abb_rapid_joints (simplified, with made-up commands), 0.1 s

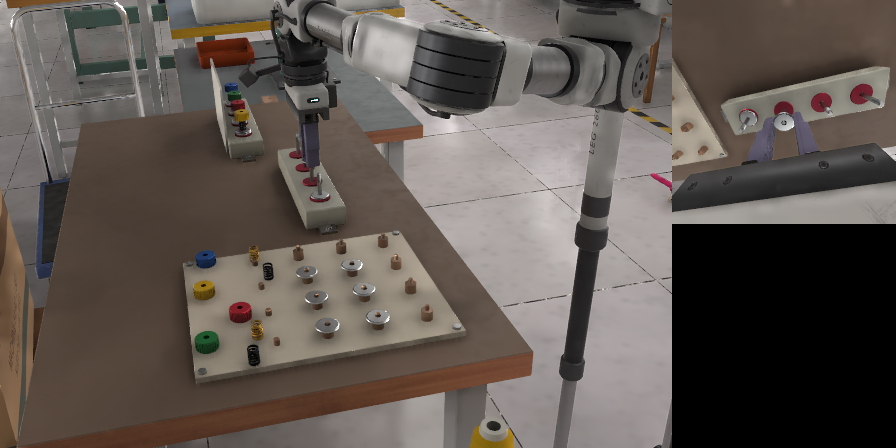R joints -37 103 85 116 75 89 101, 635 -168 72, -1 1 -100, -2 -100 -1, 26. Torso joints 585. Base. Camera 862 936 527, -21 -86 -46, -97 25 -4
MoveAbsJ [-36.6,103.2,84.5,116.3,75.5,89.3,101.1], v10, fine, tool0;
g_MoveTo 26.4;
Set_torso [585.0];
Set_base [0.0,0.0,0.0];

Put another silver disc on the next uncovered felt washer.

MoveAbsJ [-36.6,102.9,85.1,116.5,76.1,88.9,101.0], v40, fine, tool0;
g_MoveTo 20.6;
